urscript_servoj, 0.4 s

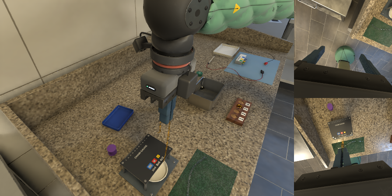R joints 106 33 -96 93 -77 92 -112, 822 -95 265, 0 0 -100, -15 -99 0, 4. L joints 106 53 -88 124 106 -97 72, 611 196 280, 0 0 -100, 0 -100 0, 110. Torso joints 590. Camera 735 142 519, 38 -68 -63, -87 -48 -1
servoj([1.8518, 0.5796, -1.6812, 1.6262, -1.3415, 1.5973, -1.9516]) # right
rq_move(246) # right
servoj([1.8435, 0.9284, -1.5353, 2.1615, 1.8419, -1.6880, 1.2517]) # left
rq_move(0) # left
set_torso([0.590])

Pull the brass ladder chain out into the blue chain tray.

rq_move(255) # right
